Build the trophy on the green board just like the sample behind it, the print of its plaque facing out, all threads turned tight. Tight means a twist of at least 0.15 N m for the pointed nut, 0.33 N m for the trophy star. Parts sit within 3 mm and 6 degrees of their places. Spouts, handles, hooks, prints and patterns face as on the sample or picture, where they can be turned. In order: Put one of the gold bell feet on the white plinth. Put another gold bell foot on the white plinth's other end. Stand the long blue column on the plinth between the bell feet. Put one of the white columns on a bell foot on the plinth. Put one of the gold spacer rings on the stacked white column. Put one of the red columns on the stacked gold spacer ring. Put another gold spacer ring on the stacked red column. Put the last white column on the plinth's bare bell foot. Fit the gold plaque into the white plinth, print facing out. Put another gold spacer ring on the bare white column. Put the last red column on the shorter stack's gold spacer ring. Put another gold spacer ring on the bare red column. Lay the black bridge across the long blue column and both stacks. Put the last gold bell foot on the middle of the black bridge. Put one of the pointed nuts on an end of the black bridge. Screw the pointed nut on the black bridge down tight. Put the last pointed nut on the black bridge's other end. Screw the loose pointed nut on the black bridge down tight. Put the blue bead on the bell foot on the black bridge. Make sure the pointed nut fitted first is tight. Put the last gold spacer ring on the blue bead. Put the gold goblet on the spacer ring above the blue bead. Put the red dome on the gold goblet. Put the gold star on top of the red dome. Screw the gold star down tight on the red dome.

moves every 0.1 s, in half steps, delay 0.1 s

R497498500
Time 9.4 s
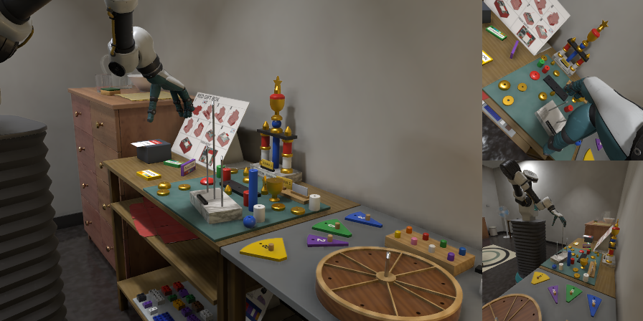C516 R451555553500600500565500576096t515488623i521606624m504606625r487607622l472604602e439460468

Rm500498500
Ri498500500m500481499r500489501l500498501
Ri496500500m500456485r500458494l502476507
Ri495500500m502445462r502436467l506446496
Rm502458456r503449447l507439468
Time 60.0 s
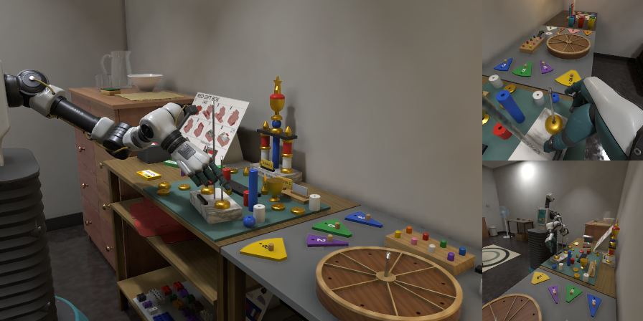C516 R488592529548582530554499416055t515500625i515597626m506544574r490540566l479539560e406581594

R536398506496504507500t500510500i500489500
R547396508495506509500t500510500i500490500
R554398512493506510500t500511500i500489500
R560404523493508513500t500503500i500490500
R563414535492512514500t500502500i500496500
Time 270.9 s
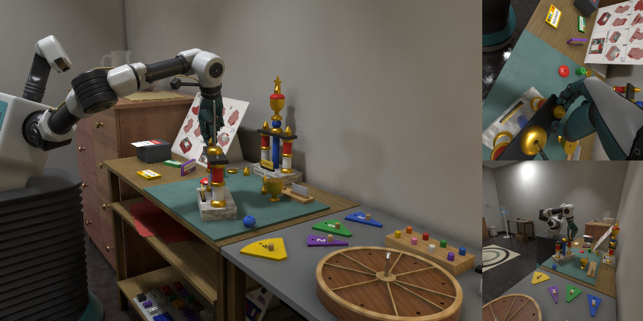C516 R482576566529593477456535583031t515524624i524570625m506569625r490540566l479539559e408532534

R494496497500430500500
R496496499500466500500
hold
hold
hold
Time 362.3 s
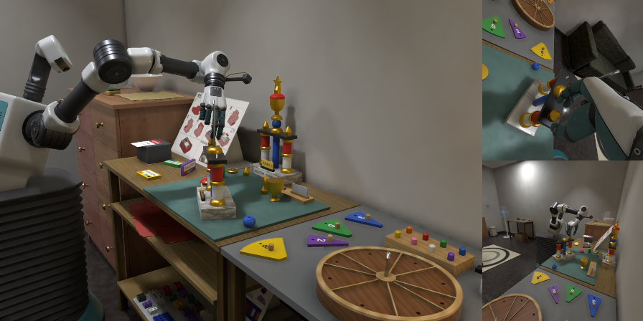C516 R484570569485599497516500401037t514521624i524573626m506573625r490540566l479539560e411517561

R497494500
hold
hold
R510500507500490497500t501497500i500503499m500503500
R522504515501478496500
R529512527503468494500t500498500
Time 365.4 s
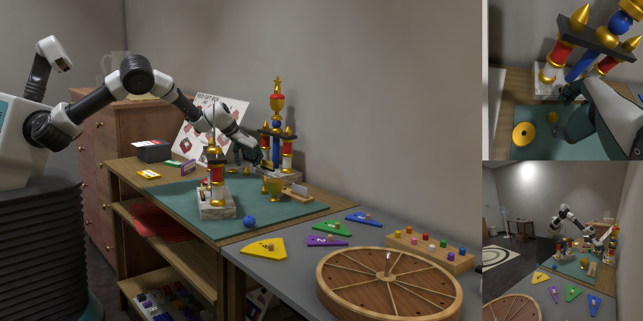C516 R509612633498599515600500509042t515518624i524576625m506575625r490540566l479539560e423528581

hold
hold
R496520499t500506500i500496500m500495500
R494542497
R494548497501500501500m500495500
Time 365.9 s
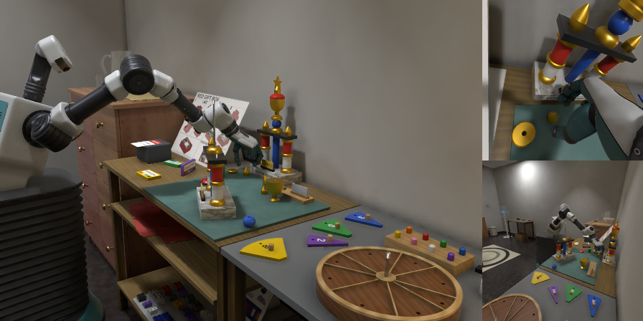C516 R508614633499599515600500509037t515521624i524574625m506573625r490540566l479539560e424530581

R496534499t500505500i500496501m500495500
R496514499t500504500m500495500
R496504499t500504500i500496500m500495500
Rt500504500i500494500m500495500
Rt500504500i500494500m500495500
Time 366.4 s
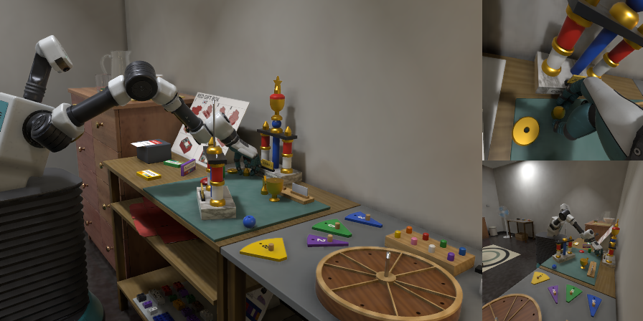C516 R508621633498599516600500509025t515528624i524568626m506567625r490540566l479539560e426532580

Rt500504500i500494500m500495500
Rt500499500i499498500m500494500
Rt500499500m500494500
Rm500494499
Rt500505499i500496499m500498499
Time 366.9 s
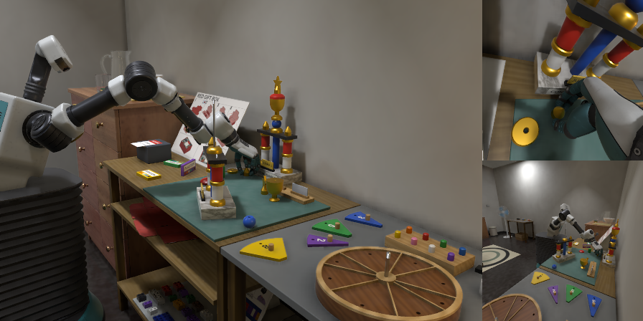C516 R509621633499599516600500509020t515528625i524564626m507563626r490540566l479539560e426533580

Rt501513497i500493498m499496498r500500498l500500498
Rt502519494i499491497m499493496r500500497
R494500500500500500500t502519494i498490497m499491496l501500497
Rr500500497
Ri498489497r500500497l501501497
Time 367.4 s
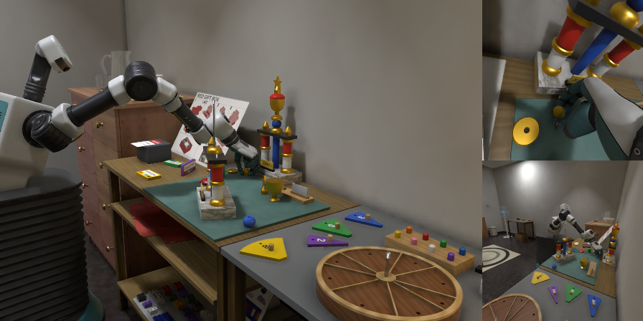C516 R508621633498599516600500509016t515531624i524563626m506561625r490540563l479539557e426533580

R494494497
R494470492500498500500r500500497l500500498
R491442481500494500500r500501497l500500498
R487418461500486500500t502511497i498491497m500495498l500500498
R481414441500480500500r500501497l500501498
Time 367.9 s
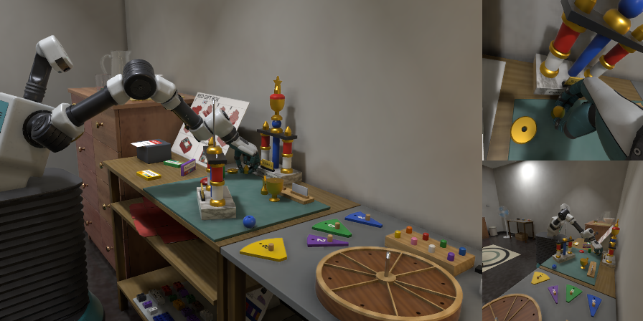C516 R508614631498599516599500511016t515531624i524563626m506561625r490540559l479540554e423529574

R484412433500476500500l500501498
R489408432500474500500m500496499r500501498
R494404437499472499500t502514496i499491497m500495498l500501499
R495406438497470500500t502516495i499490497r500502499
R495406438497470500500t502517495i499489497m500494498
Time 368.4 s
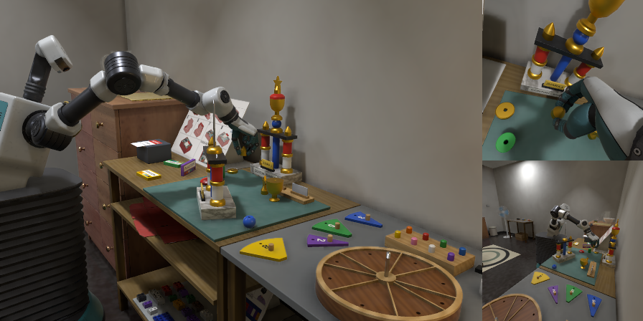C516 R506593615495599515595500532016t515531624i524563626m506561625r490542556l478541551e416524557

R495406435499470501500
R493406434500470500500i498489496
R495408435500470500500m500494497
R494418445499472499500
R494432456499478499500t502512497i498491498m500497499
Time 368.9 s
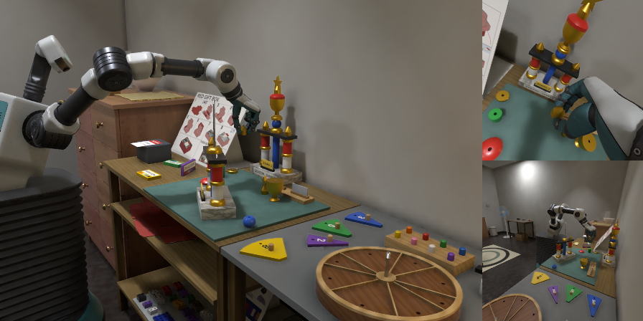C516 R506571599491599514584500554015t514531624i525562625m506560625r490543556l478542551e413521555

R493460475500486500500
hold
R496496499i498491497
hold
hold
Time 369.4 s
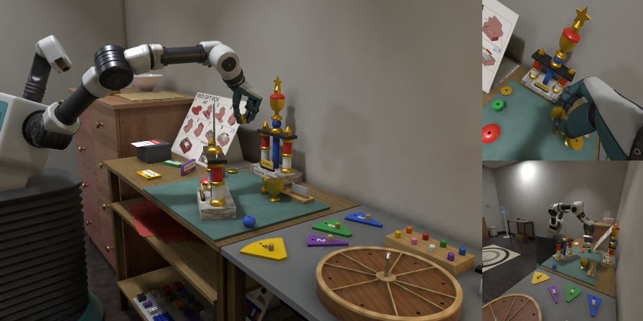C516 R506564595490599513579500561016t514531624i524563626m506560625r490543556l478542551e413521557

B501500495
B504500482
B509500464
B512500449
B514500440
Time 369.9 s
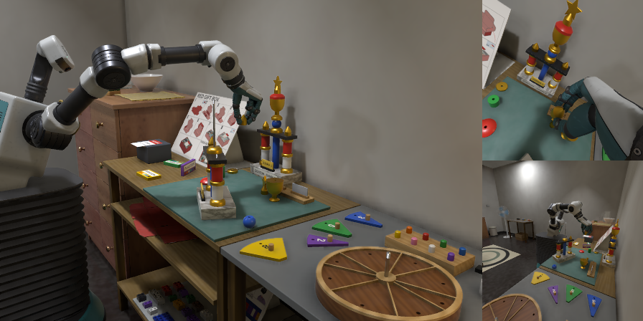C516 R507564582491599514584500555016t514531624i524563626m506560625r490543556l478542551e412521549

B515500437
B514501442
B511501453
B507500471
hold
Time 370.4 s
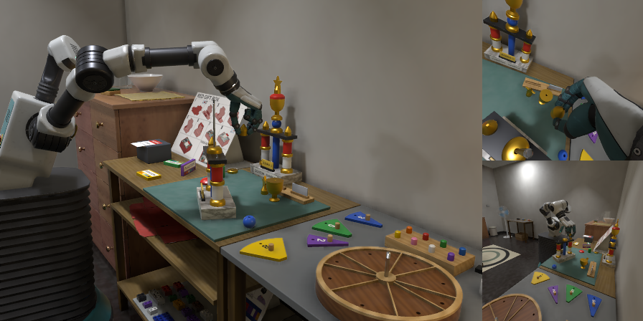C516 R505564547494599515593500537016t514531624i524563626m506560625r490543556l478542551e406521534

hold
hold
hold
hold
R481504494500490500500
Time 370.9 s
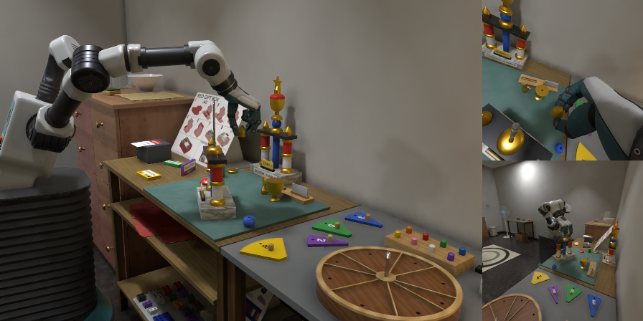C516 R505564545494599515593500536016t514531624i524563626m506560625r490543556l478542551e406521534

R466510484500480500500
R450514475500470500500
R444518472500466500500
R441520472500464500500
R443522474500464500500
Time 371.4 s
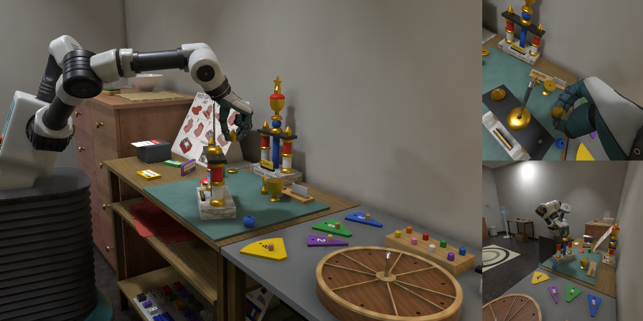C516 R496568540491599514584500554016t514531624i524563626m506560625r490543556l478542551e401526522

R450520478500468500500
R460518484500474500500t503513496i498490496
R476510491t503512497i498490497
R487502499500494500500m500497499
hold
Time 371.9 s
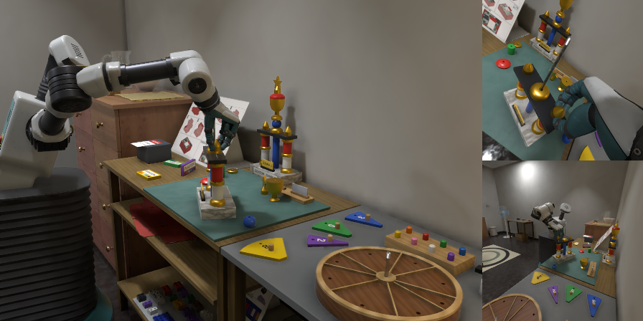C516 R488573535489599512571499571016t515530624i524563626m506560625r490543556l478542551e398533515

hold
hold
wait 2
R493498499
hold
hold
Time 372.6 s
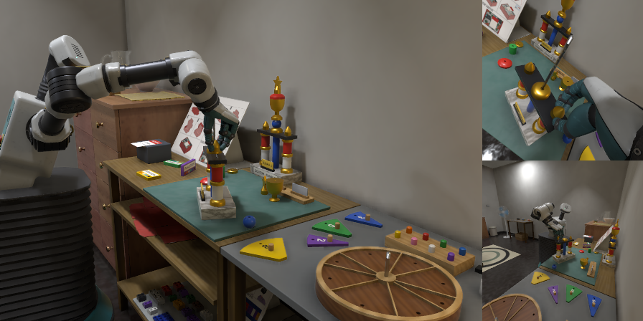C516 R487573535489599512571500571016t515530624i524563626m506560625r490543556l478542551e398533515

hold
R497500503496500496500
R500502503494500492500
R500506503495500490500
R497510503
R497512503
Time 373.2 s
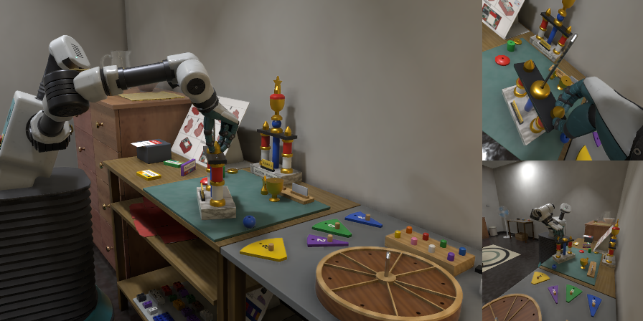C516 R488574535494599509570498571016t515530624i524563626m506560625r490543556l478542551e396536512

R496512502499500499500
R496508502
hold
Rt501513497m500498499
hold
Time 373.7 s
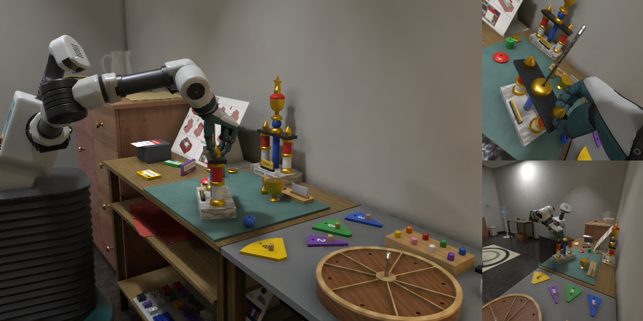C516 R488577536494599508570498571016t515531625i524563626m506560625r490543556l478542551e396539510

Rt501513496
Rt501507498i499495498m500499499
R494496500t501500500i500499500m500499500
R494494503492500500500t500498500i500502500m500502500
R495492506476496505500t500496500i500504500m500504500
R496492510462492506500t500492500i499507500m500510500r500499502l500499501
R496492513456490506500t500495500i499507499m500510500r500497503l500500503
R495494511456488506500i500503500m500506500r500498506l500499503
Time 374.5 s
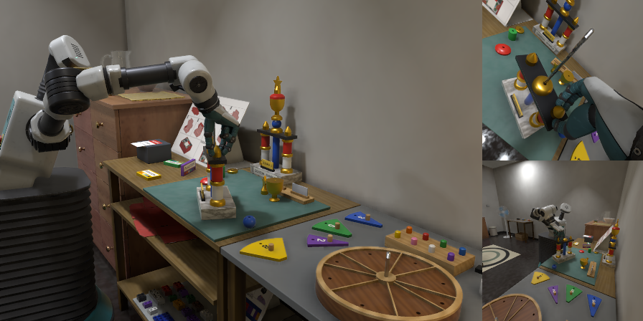C516 R488576536491599491568513572028t515524625i524569626m506567625r490542557l478541552e398529518

R496496507456488506500m500501500r500499504l501498506
R496496507466488504500i500499500r500500503
R496496504482494502500m500499500r500500502l500500503
Rr500500502l500500502
Rr500500502
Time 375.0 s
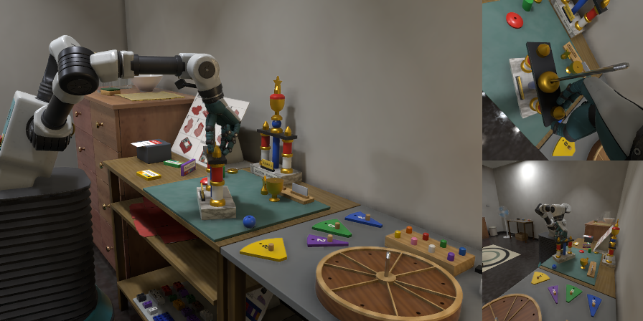C516 R488576537490593464561534571032t515523625i523570625m506570625r490540563l478540558e400522527

Rr500500502
Rt500506500i500495500m500495500r500500502
hold
R499498501i500495500m500495500
Rt500505500i500499500m500495500
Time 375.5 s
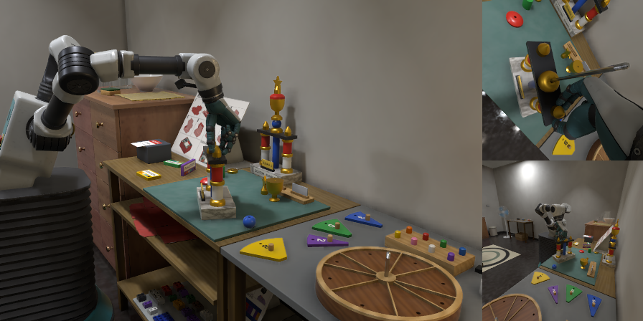C516 R488576536490593464562534571022t515529625i524566626m506565625r490540565l478539559e400522527

Rt500504500m500495500
Rt500500499m500495500
Rt500503499i500497499m500499499
Rt500508498i500495499m500497498r500500499l501500499
R494496500t501511498i499494499m500496498r500500497l501500497
Ri499495499
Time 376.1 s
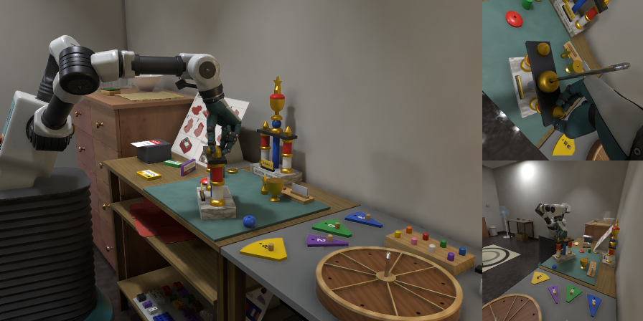C516 R488576536490593464562534571018t515531624i524565625m506562625r490540564l479539558e400522527

Rr500500497
Rm500495498r500500497l500500498
R496496502500502500500l500500498
R497498500500518500500r500500497l500501498
R497498500500540500500t501510497i499494498r500500497l500501498
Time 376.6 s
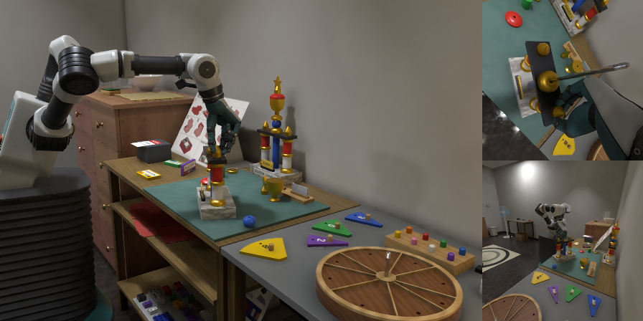C516 R488576536488593465564534568017t515531625i524565626m506563625r491540560l479540554e400522526

R499498499500564500500l500501498
R500498497500582500500t502511497m500494498r499501498l500501498
R500498494500596500500t502512496m500494497l500501498
R500498494500602500500i499494498
R498498496499606501500r500501499l500501499
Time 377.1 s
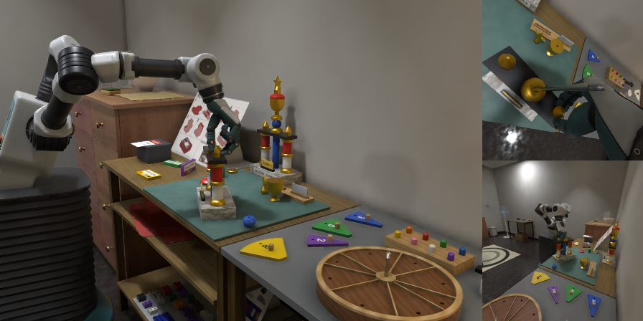C516 R488576536469593481593534513017t515531624i524565625m506562625r490541557l478541551e400522527

R497496494499608501500
R497496494499610499500
R496496493499610499500r500502499
R494496495500610500500
R494496495500608500500
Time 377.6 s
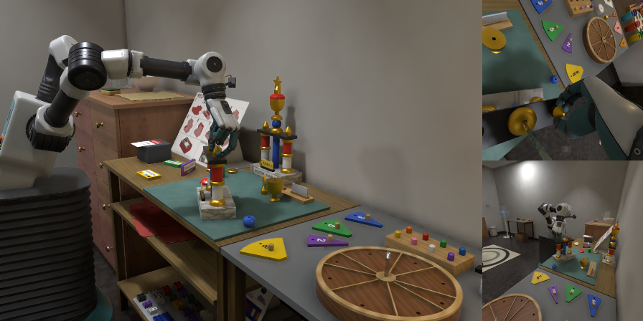C516 R488576536464593510572534440017t515531624i524565625m506562625r490543556l478542551e404519533

R493496496500608500500
R491496497500608500500
R491496497500608500500
R491496497500602500500
R493496499500568500500t503513497i499494499m500495499
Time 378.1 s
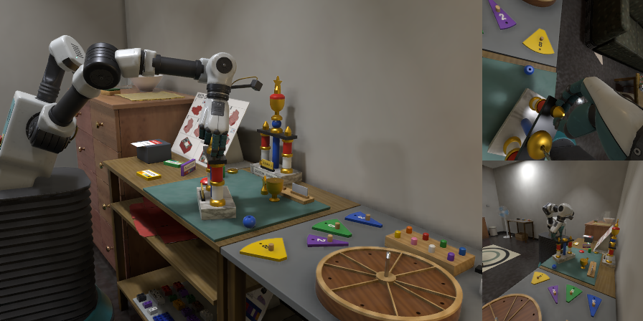C516 R487576536489593535489534407017t514531624i524564625m506562624r490543556l478542551e412520544

hold
hold
R497496500500500500500
hold
R496498502500522500500
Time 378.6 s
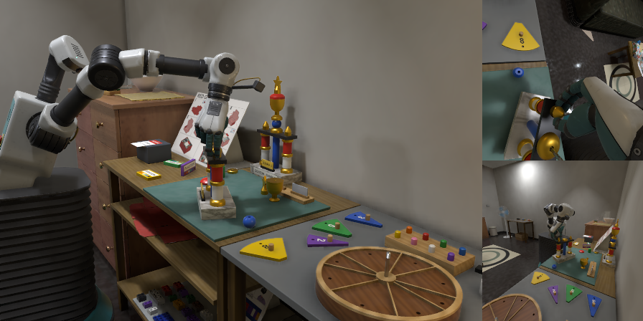C516 R487576536493593536477534409017t514531625i524564625m506561625r490543556l478542551e413521545

R493498502501560499500
R492498500501592499500
R490498502500606500500
R492496503500606500500t504514496
R493496504500598500500
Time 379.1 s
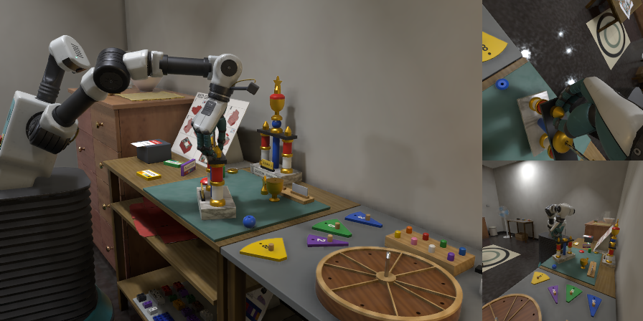C516 R487576536518593532424534444017t514531625i524564625m506562625r490543556l478542551e417523548

R494498503500574500500
R494498500500540500500
hold
hold
R496498499501500499500
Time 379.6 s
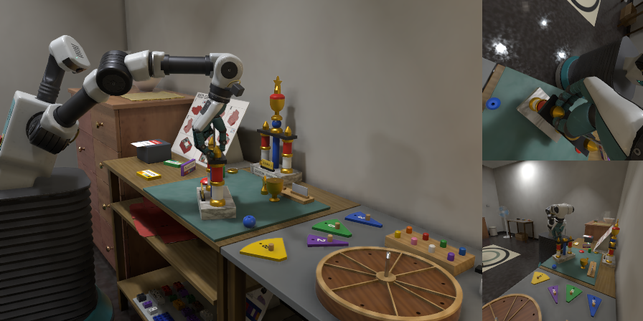C516 R487576536527593524410534472017t515531624i524564625m506562625r490543556l478542551e417524548

hold
hold
R497498497t503510497i499495499m500496498
R498498496500496500500t501503499i500498499m500499499
R500498494500474500500t500499500i500501500m500501500
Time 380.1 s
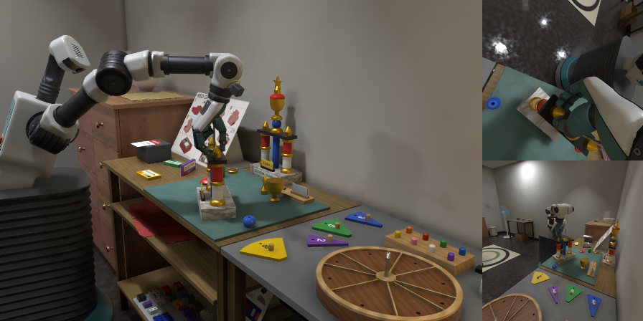C516 R487576536527593525410534472017t514531624i524564625m506562625r490543556l478542551e417525548

R500498494500446500500t500497500i500503500m500503500
R503498494500416497500t501495500i500505500m500505500
R503496497500396497500t501493500i500506500m500508500r500498504l501498503
R503494500499384499500t501495500i500503500m500506500r500499503l500499503
R501496501500384500500t500498500i500502500m500503500r500498507l500499504
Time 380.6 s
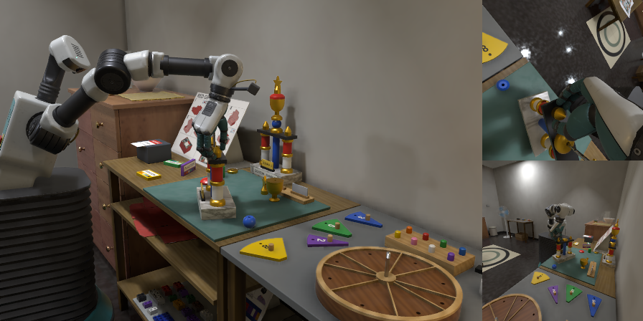C516 R488576535506593537449534421031t515524625i524570625m506570625r490542559l478541553e415522547

R504498501500382500500r500499504l500499502
R503498503500382500500m500499500r500500504l501498504
R503498506499382499500r500500502
R502496507500384500500i500501501r500500502l501499503
R502496507500384500500r500500502
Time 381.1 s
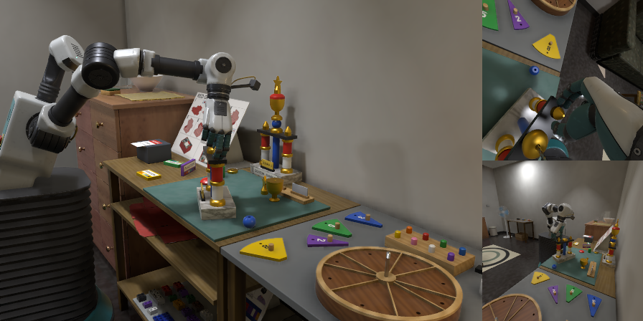C516 R488576536472593524538534414031t515523625i523570625m506570625r490541564l479539558e408519540

R500498506500384500500r500500502l500500502
R499498507501384499500r500499501
R497498509501390499500r500499501
R497498506500428500500i501502500
hold
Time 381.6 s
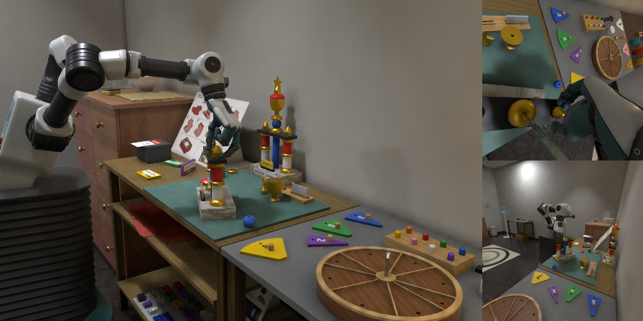C516 R488576536463593494591534475031t515523625i523569626m506570625r490540566l479539560e402520531

R496498502
hold
R494498500501500499500
hold
R497498500
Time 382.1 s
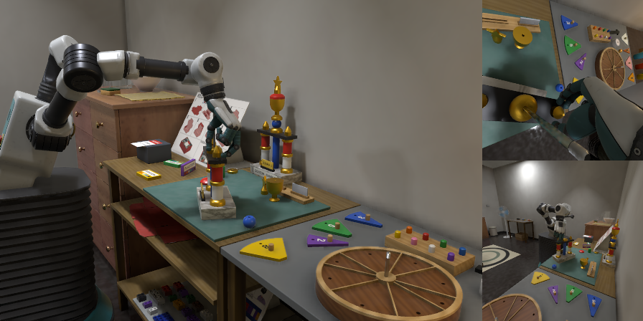C516 R488576536464593493591534478031t515523625i524570625m506570625r490540566l479539560e402520530

R497498503499478501500
R495498506499436501500
R493496507500402500500
R490498507500388500500
R492498506500390500500
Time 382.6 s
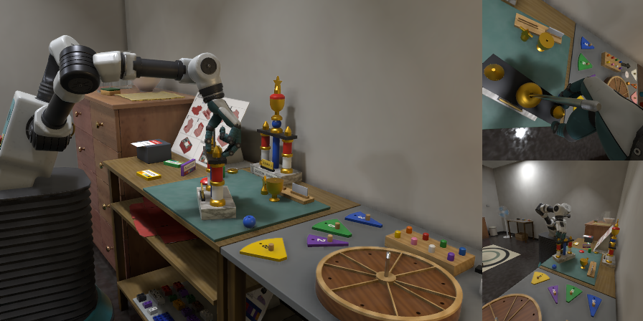C516 R488576536473593475590534528031t515523625i524570625m506570625r490540566l479539560e400522526

R492498506500398500500i500502501
R494498503500418500500
R494498500500454500500
R494498500
hold
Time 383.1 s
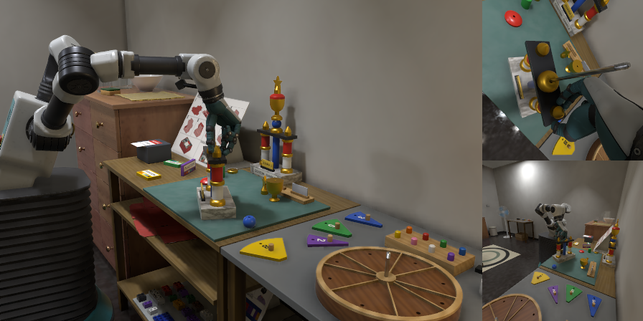C516 R488576536490593464561534571031t515523625i523570626m506570625r490540566l479539560e400522526

hold
Rt500505500i501495500m500496500
Ri500494500m500495500
Rt500505500i500493500m500495500
Rt500505500i500498499m500495500
Rt500504500i500499499m500495500
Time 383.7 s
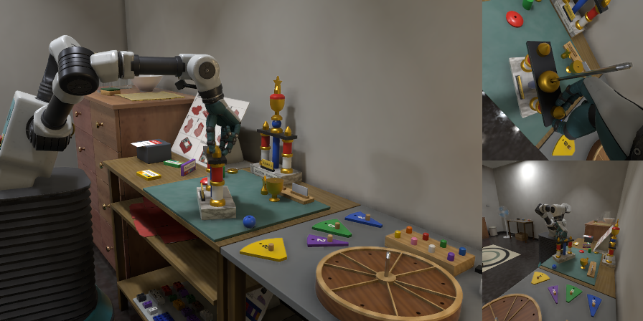C516 R488576537490593464561534571021t515528625i524565626m506565625r490540566l479539560e400522526

Rt500502500m500495500
Rt500502499i499497499m500499499
Rt500507498i499494499m500497498r500500499l500501499
Rt501512496i499492498m500495497r500500497l501500497
Rt501509498i499494499m500496499
Rr500500497l501500497
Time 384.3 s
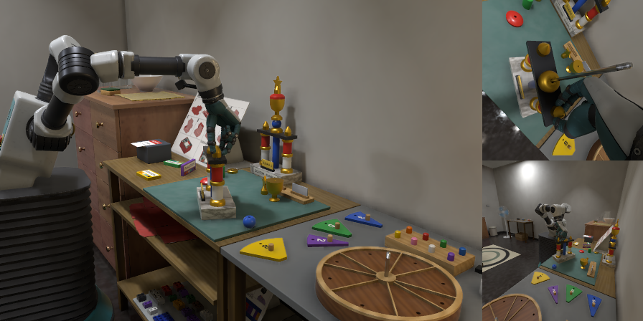C516 R488576536490593464562534571017t515531624i524565625m506563625r490540564l479539558e400522526

Rm500495498r500500497l501500497
R497496500500502500500r500500497
R497498500500518500500t501509497i499493498r500500497l500500498
R499498499500538500500r500500497l500500498
R500498497500562500500l500500498
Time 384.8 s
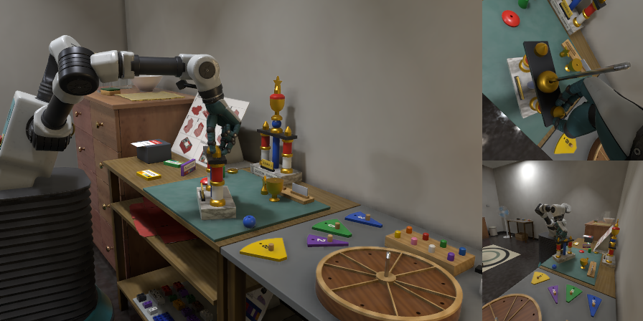C516 R488576536485593466569534563017t515531624i524565626m506562625r491540560l479539554e400522526

R500498497500582500500t501511497m500495498r500501498l500501498
R500498497500596500500t501512497i499493498m500494498
R500496494500602500500r499501498
R500496494499606501500r499501499l500501499
R497498494499608501500
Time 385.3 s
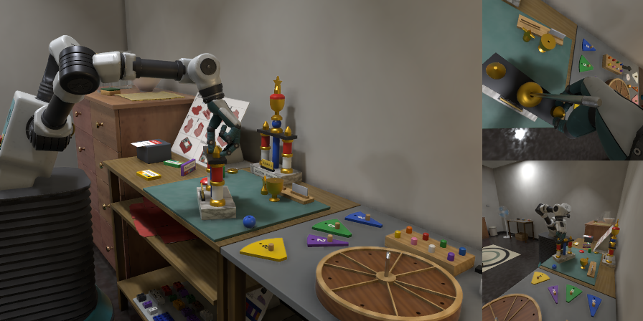C516 R488576536465593486594535497017t515531624i525564625m506562625r490541557l479540552e401521528

R497498494499610499500
R496496493499610499500r500502499l500501499
R496496493500610500500
R494496495500608500500
R493496496500608500500
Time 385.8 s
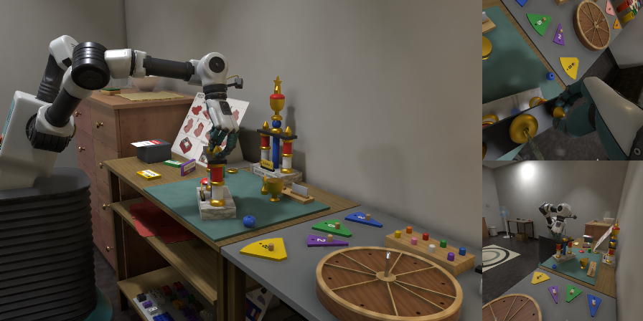C516 R488576536468593519554534423017t515530624i524564625m506561625r490543556l478542551e407519537

R493496496500610500500
R491496497500610500500
R491496497500606500500
R493496499500572500500
R496496499500534500500
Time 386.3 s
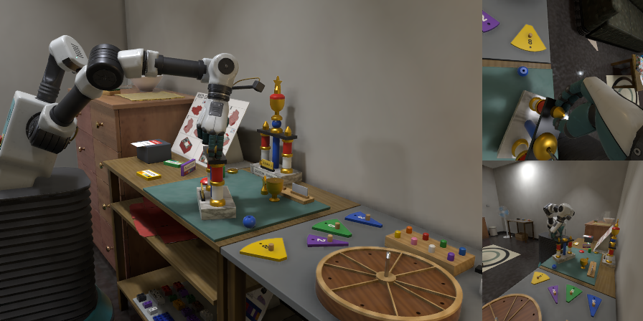C516 R487576536493593536478534409017t514530624i524564625m506561625r490543556l478542551e413521545

hold
Rt503514496m500495498
hold
R497496500501518499500
R494496500501556499500
